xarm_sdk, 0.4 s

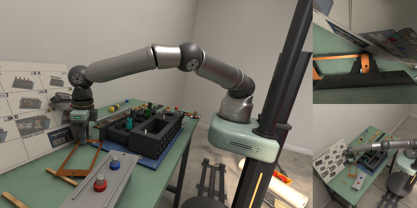R 544 477 16, -2 -3 -100, 52 -86 1, 22. Base. Camera 136 852 311, 35 -90 -26, -91 -39 12
arm.set_servo_cartesian([543.7, 477.3, 15.8, 179.4, 2.0, 31.2])
arm.set_gripper_position(170)
base.move(0.0, 0.0, 0.0)

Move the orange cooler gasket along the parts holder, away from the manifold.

arm.set_servo_cartesian([556.1, 489.0, 18.7, 179.9, -1.1, 32.0])
arm.set_gripper_position(1)
base.move(0.0, 0.1, 0.0)
